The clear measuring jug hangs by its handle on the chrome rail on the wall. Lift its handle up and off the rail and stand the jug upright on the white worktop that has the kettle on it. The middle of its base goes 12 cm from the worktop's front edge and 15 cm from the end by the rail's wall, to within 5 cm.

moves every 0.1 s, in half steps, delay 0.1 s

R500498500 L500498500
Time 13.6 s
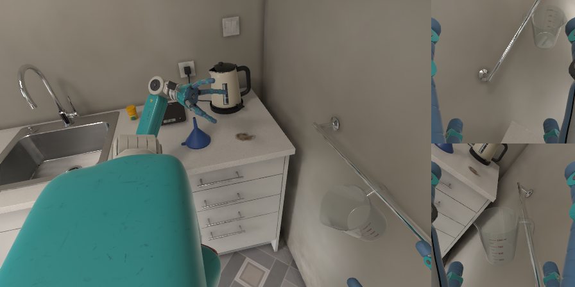C538 R558601289485508599598511514126t500427623i572500623m500572623r428500623e524648208 L488591419586507450450501414126t500573623i573500623m500427623r427500623e416638402

Lt500503499i503500499m500497499r497500499
Lt500512494i512500494m500488494r488500494
Lt500523485i523500485m500477485r477500485
Lt500526480i527500479m500473479r473500479
Lt500520483i522500481m500478481r478500481
Li513500487m500487487r487500487
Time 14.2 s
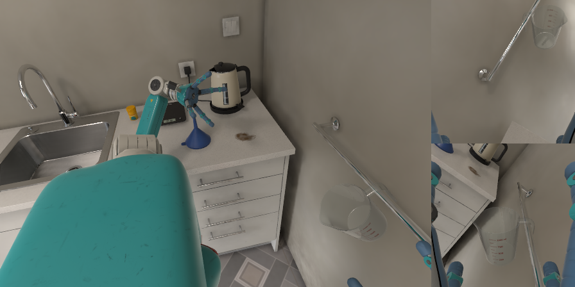C538 R558601289485508599598511514126t500427623i572500623m500572623r428500623e524648208 L488591419586507450450501414126t500600604i600500605m500400605r400500605e416638402

Lt500504495
Lt500502497
Lt500501499i500500501m500500501r500500501
L508500496498500504500t500493506i491500509m500509509r509500509
L522502493492498510500t500490508i487500510m500513510r513500510
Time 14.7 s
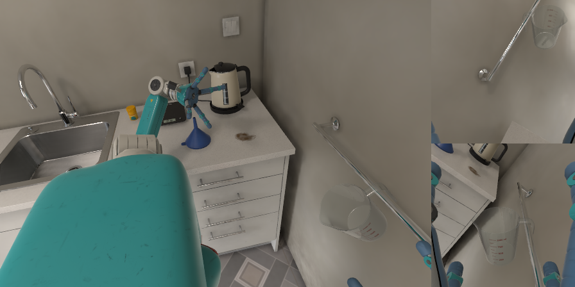C538 R558601289485508599598511514126t500427623i572500623m500572623r428500623e524648208 L488591419586508450450500414126t500603602i602500603m500399604r399500604e416638402

L539502486489498517500t500487510i487500510m500513510r513500510
L557504481485498523500t500489508i488500508m500512508r512500508
L569504477483498529500t500491507i495500504m500505503r505500503
L577504472481498531500i495500503m500504502r504500502
L584498466483496531500t500495504i495500503m500504503r504500503
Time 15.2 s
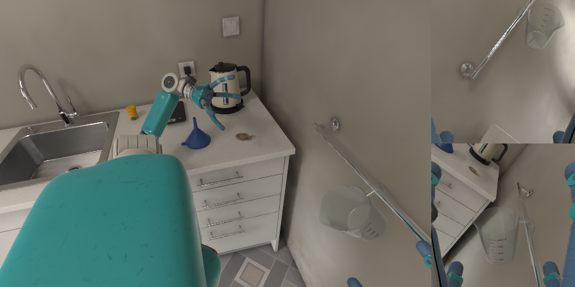C538 R558601289485508599598511514126t500427623i572500623m500572623r428500623e524648208 L504593414584520449454477414126t500586614i587500614m500414614r414500614e418632409

L590492458486496533500t500496502i493500504m500506504r506500504
L592486452487498531500t500486506i477500509m500522509r523500509
L592482448491500528500t500496503i495500503m500505503r505500503
L589478442497500526500t500488505i483500506m500518506r518500506e557410557
L587476438501502524500t500506498i511500496m500490496r489500496
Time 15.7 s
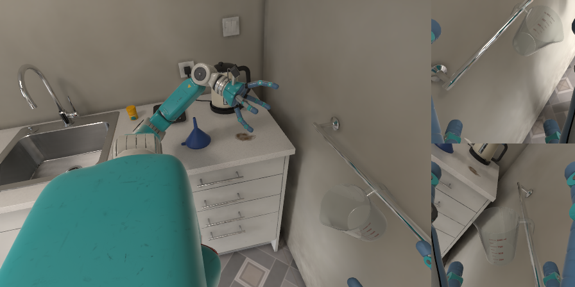C538 R558601289485508599598511514126t500427623i572500623m500572623r428500623e524648208 L529591400576538448465457417126t500576620i573500622m500427621r427500622e430613424

L583474432505502520500t500506497
L581474428511504517500
L571480429515504513500
L557486435516504507500
L547490440518504505500i501500499m500499499e576456500
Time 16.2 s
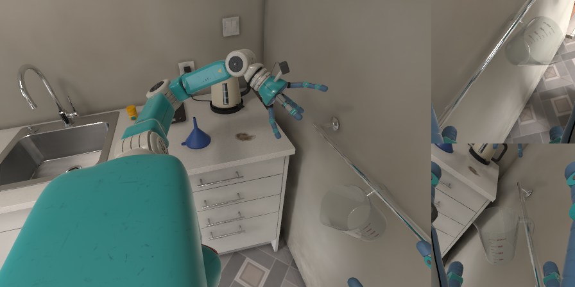C538 R558601289485508599598511514126t500427623i572500623m500572623r428500623e524648208 L549587382567555450469460414126t500583617i582500618m500418618r417500618e450586431

L545496434524504503500e594482493
L544504424532506500500e607494485
L538516422536506498500
L527524429536504494500
L513534437538502492500
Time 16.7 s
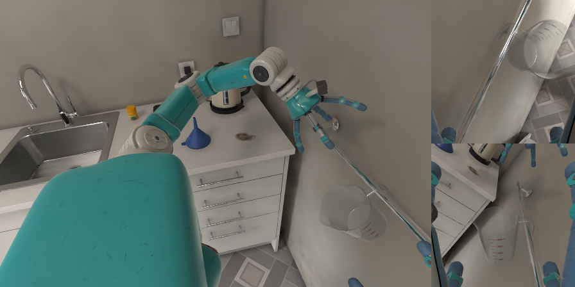C538 R558601289485508599598511514126t500427623i572500623m500572623r428500623e523647208 L560591363566567465465486407126t500582617i583500617m500417617r417500618e476584427

L507538444538502492500
L502544448536502492500
L498550454536500490500
L492554458535498488500
L488558461535498488500
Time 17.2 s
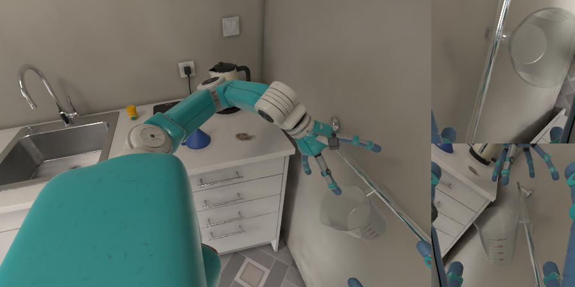C538 R558601289485508599598511514126t500427623i572500623m500572623r428500623e523647208 L561605351571569489465521409126t500582617i583500617m500417617r417500618e493587419

L486562463535498488500
L484562467533496486500
L485556471531496488500
L485550475528498491500
L487540481522498491500e531520468
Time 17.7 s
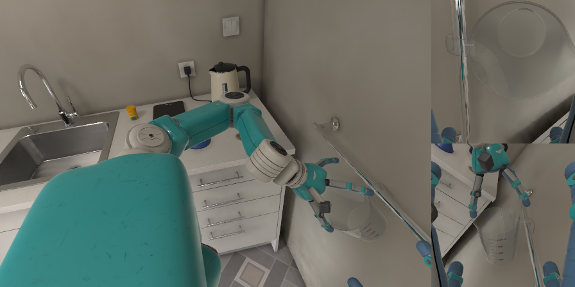C538 R558601289485508599598511514126t500427623i572500623m500572623r428500623e523647208 L557622342579560511472552420126t500582617i583500617m500417617r417500618e506596408

L489530484516498493500e527502475
L494516490510498496500e519494483
hold
hold
hold
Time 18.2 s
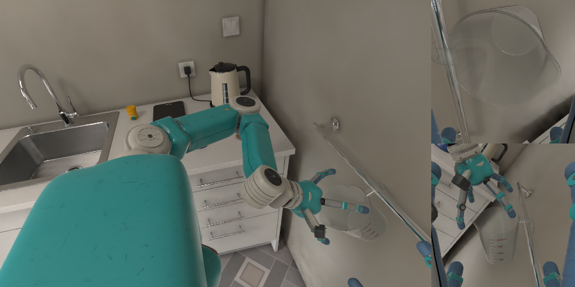C538 R558601289485508599598511514126t500427623i572500623m500572623r428500623e524648208 L556625341580557516474558423126t500582617i583500617m500417617r417500618e510596404

L498498500
hold
L496496500
hold
hold
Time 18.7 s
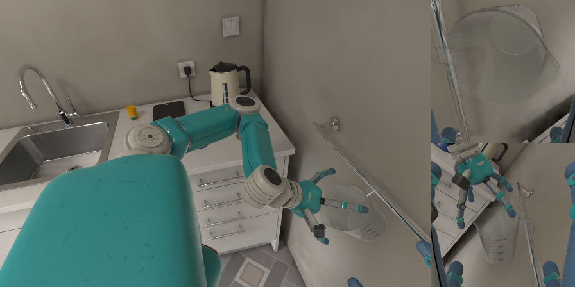C538 R558601289485508599598511514126t500427623i572500623m500572623r428500623e524648208 L556625341580557516474558422126t500582617i583500617m500417617r417500618e509596404

L520502503
L540508508
L543516510
L536522506
L528522505
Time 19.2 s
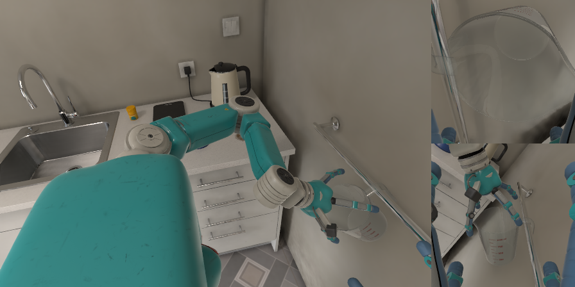C538 R558601289485508599598511514126t500427623i572500623m500572623r428500623e524648208 L565630342580557516474558422126t500582617i583500617m500417617r417500618e509597404

L522518503
L512510503
hold
hold
hold
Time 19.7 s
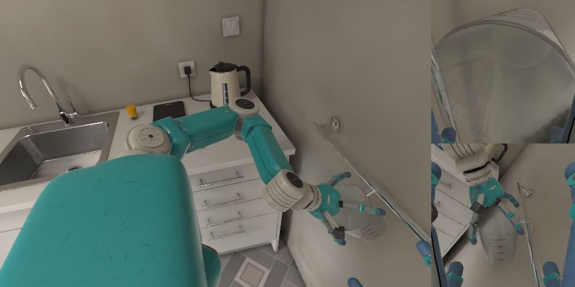C538 R558601289485508599598511514126t500427623i572500623m500572623r428500623e524648208 L568632343580557516474558422126t500582617i583500617m500417617r417500618e509598404

hold
hold
L498496498
hold
hold
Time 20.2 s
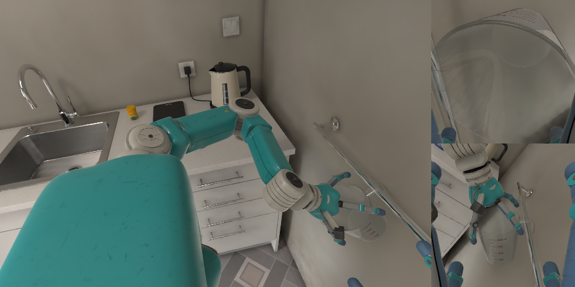C538 R558601289485508599598511514126t500427623i572500623m500572623r428500623e524648208 L568632343580557516474558422126t500582617i583500617m500417617r417500618e509598404

hold
L498496500t500491505i491500505m500507504r511500505
Lt500488506i488500506m500511506r515500506
Lt500489505i488500506
Lt500492502i489500503m500510504r509500502
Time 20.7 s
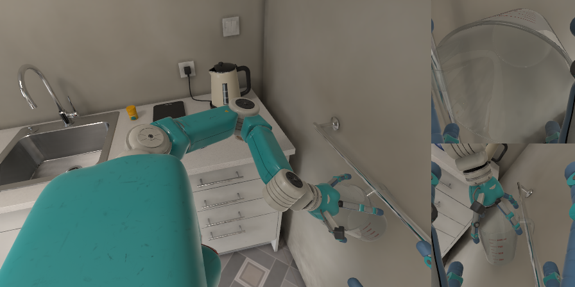C538 R558601289485508599598511514126t500427623i572500623m500572623r428500623e524648208 L568632343580557516474558422126t500572623i574500622m500425622r429500623e509598404

Li488500501m500510501r513500500
Lt500497500i488500500m500514501r512500500
Lt500496500i492500500m500512500r503500500
Lt500491500i501500501m500499501r498500501
Lt500490500m500497501
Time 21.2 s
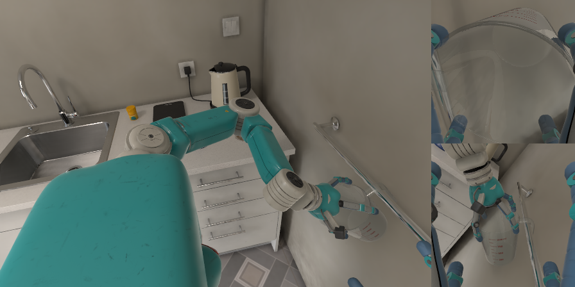C538 R558601289485508599598511514126t500427623i572500623m500572623r428500623e524648208 L568632343580558516474558422117t500565623i566500622m500435622r435500623e509598404

L496496498500500498500t500497502i486500503m500514503r515500502
Lt500493503i472500502m500531502r526500501
Lt500486503i463499499m500542499r535500499
L494490498t500484502i464499500m500537500r533499500
L484474497500500500500i466498500m501534500r532499499
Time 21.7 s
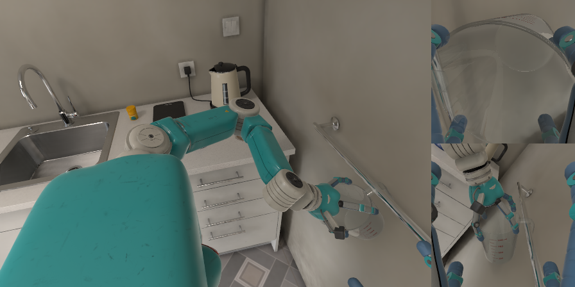C538 R558601289485508599598511514126t500427623i572500623m500572623r428500623e524648208 L568631343580557516474557422114t500563625i565500623m500436623r437500623e509598404

L472452495498500504500i467498501r532499500
L462434492496500510500i467498501m501534501r533499500
L455418490497500514500i467498501m501534501r533498500
L453406490497500518500i467497501m501534501r533498500e510420498
Re500500500 L460404492497500518500i467497501m501534501r533498500e504404500
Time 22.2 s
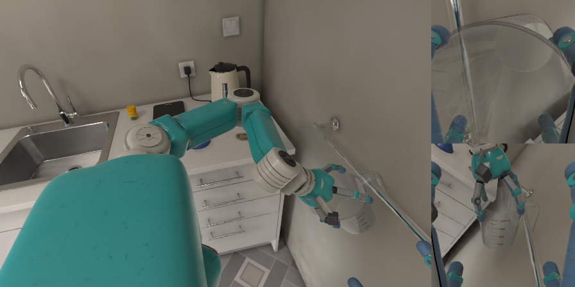C538 R558601289485508599598511514126t500427623i572500623m500572623r428500623e524648208 L556611341573567514467552421114t500563625i565500623m500435623r437500623e510585405

L468412496497500516500i467497501m502534501r533498500e494400500
L478426497497500514500i467497500m502534500r533497499e490418498
L484438497497500512500i467496500m502534500r533497499
L490458496498500508500i467496500m502534500r533497499
L496480498i467496501m502534501r533497500
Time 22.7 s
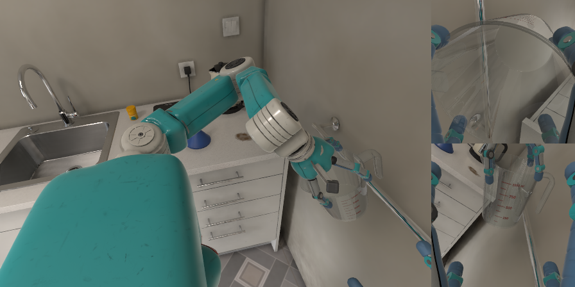C538 R558601289485508599598511514126t500427623i572500623m500572623r428500623e524648208 L552597340565575512462546420114t500563625i565500623m500435622r437500623e509566404

L498494500i467496501m502534501r533496500
L498496500500500500500i467495501m503534501r533496500
Li467495501m503534501r533496500
Lt501485502i467495501m503534501r533496500
L494496510500498500500t501485502i467495501m503534501r533495500
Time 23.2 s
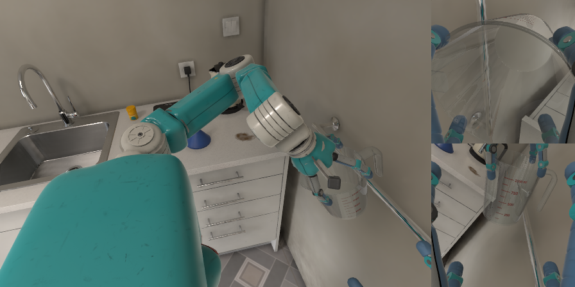C538 R558601289485508599598511514126t500427623i572500623m500572623r428500623e524648208 L552596340565575512462546420114t500563625i565500623m500435622r437500623e509566404

L489496531498494502500t501485502i467495501m503534501r533495500
L483496553496490504500t501486502i467495501m503534501r533495500
R496496500 L475496573494486508500t501486502i467494501m503534501r533495500
L472494587492484510500t501486502i467494501m503534501r532495500
L471496596492482510500t501486502i467494501m503534501r532495500
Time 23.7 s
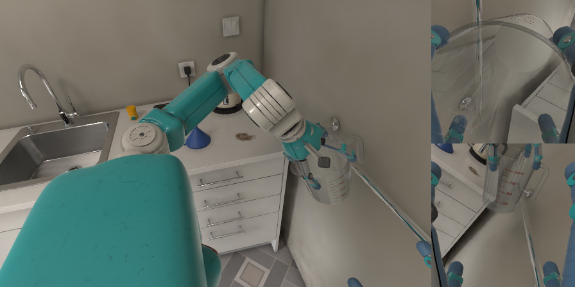C538 R558600289485508599598511514126t500427623i572500623m500572623r428500623e524648208 L547596356558580515468540414114t500563625i565500623m500435622r437500623e496566416

L469498598494480510500t501486502i467494501m503534501r532495500
L469500600494480510500t501486502i467494501m504534501r532495500
L471504600492482510500t501487502i467494501m504534501r532495500
L473506599492482510500t501487502i467494501m504534501r532494500
L473510599494482508500t501487502i467494501m504535501r532494500
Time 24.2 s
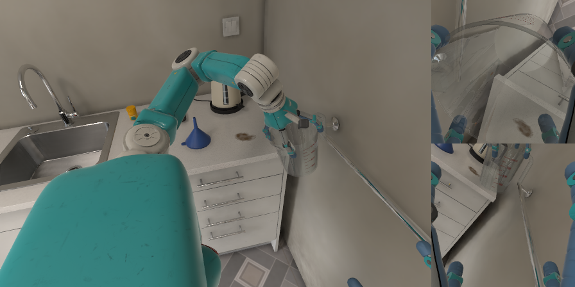C538 R558600289485508599598511514126t500427623i572500623m500572623r428500623e524648208 L539598383547586519480531407114t500563625i565500623m500435622r437500623e468565427

L473514599494482508500t501487502i467494501m504535501r532494500
L475516599494482510500t501487502i467493501m504535501r532494500
L477518599494482510500t501487502i467493501m504535501r532494500
L477522599494482508500t501487502i467493501m504535501r532494500
L477526599494484508500t501488502i467493501m504535501r532494500
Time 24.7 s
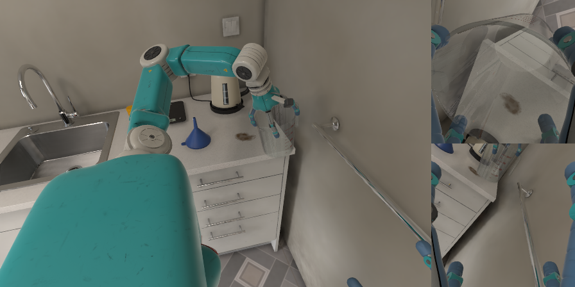C538 R558601289485508599598511514126t500427623i572500623m500572623r428500623e524648208 L533603410536591521493525403114t500563625i565500623m500436623r437500623e447560427

L477528597494484508500t501488502i467493501m504535501r531494500
L479528595494484508500t501488501i467493500m504535500r531494499
L481528597494484508500t501488501i467493500m504535500r531493499
L481530597494484508500t501488502i467493501m505535501r531493500
L479530595496486508500t501488501i467493500m505535500r531493500
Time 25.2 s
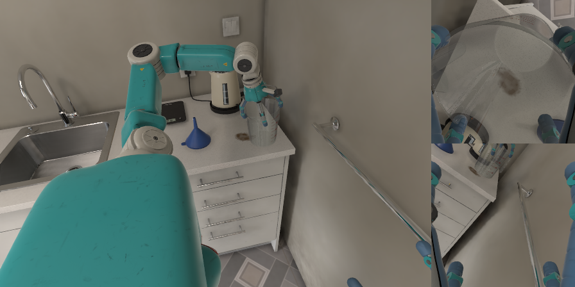C538 R558600289485508599598511514126t500427623i572500623m500572623r428500623e524648208 L527612437525595519506518402114t500563624i565500622m500436622r437500623e442559426

L480532589496486508500t501489501i467493500m505535500r531493500
L482536579496486506500t501489501i467492500m505535500r531493500
L485540565496490506500t501489501i467492500m505535500r531493500
L488542547498494504500t501489502i467492500m505535500r531493500
L491538530500496502500t501489502i467492500m505535500r531493500
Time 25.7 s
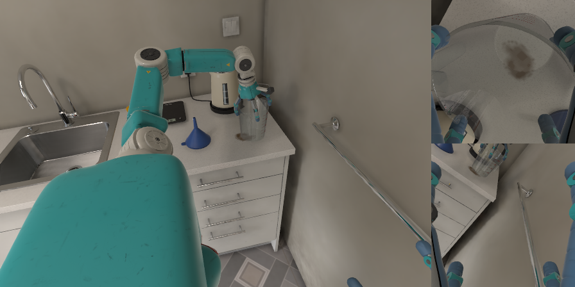C538 R558601289485508599598511514126t500427623i572500623m500572623r428500623e524648208 L523623457517597518515515402114t500563624i565500622m500436622r437500623e445563428

L495530516t501489502i467492500m505535500r531493500
L496522510500498500500t501489501i467492500m505535500r530493500
L498518506t501489501i467492500m505535500r530492500
L498518502t501489501i467492500m505535500r530492500
L498514500t501490502i467492501m505535501r530492501
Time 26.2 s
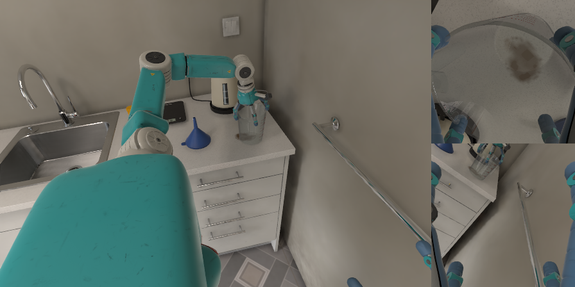C538 R558600288485508599598511514126t500427623i572500623m500572623r428500623e524648208 L522630460517597518517516403113t500563624i564500622m500436622r437500623e446565429

L498514502t501490502i467492501m505535500r530492500
Lt501490502i467492501m506534500r530492500
Lt501490502i467492501m506534501r530492501
Lt501490502i467492501m506534501r530492501
L500510502t501495501i483497502m503517502r515497502
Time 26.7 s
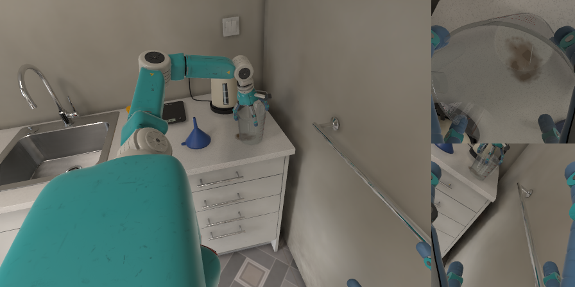C538 R558600288485508599598511514126t500427623i572500623m500572623r428500623e524648208 L522630460518597519517516403114t500563624i564500622m500436622r437500623e445565429

L500502502t500500499i500500501m500500501r501500500
L500498500t500502500i501500500m500499500r499500500
L498496500498500502500t500503500i502500500m500498500r497500500
Lt500504500i503500500m500498500r497500500
L500494500t500507499i508500500m500492500r492500500
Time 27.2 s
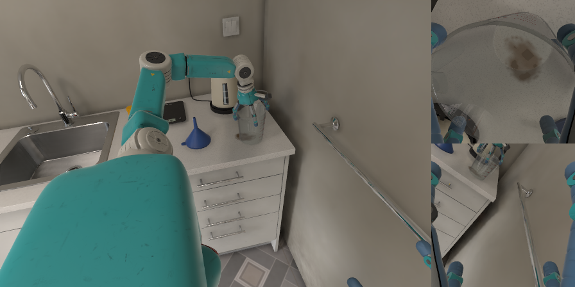C538 R558600289485508599598511514126t500427623i572500623m500572623r428500623e524648208 L522630460516597518516515403121t500567624i568500622m500433622r433500623e446565429

L498486498t500513495i514500496m500485496r486500496
L496470494t500518491i516500493m500483493r483500493
L489450488t500513493r488500493
L485432485i506500496
L477426471
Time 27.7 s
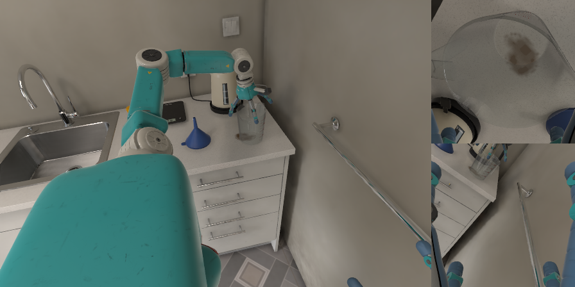C538 R558600289485508599598511514126t500427623i572500623m500572623r428500623e524648208 L520620458516597518516515403126t500586615i585500616m500415616r416500616e443562427

L464432454m500499499r498500499
L455446442e447458475
L453466438e447466475
L459482446
L466488456
